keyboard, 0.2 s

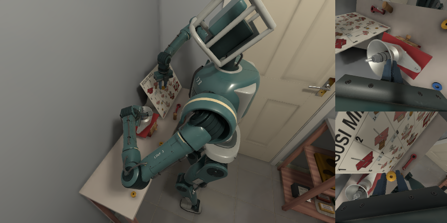R -33 598 858, -6 99 12, 88 0 48, 26. L -160 687 657, 13 78 61, -17 62 -77, 4. Base. Camera 839, 0 69 72, 100 0 0

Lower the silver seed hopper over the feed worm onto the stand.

R> x5 L> f7 x3
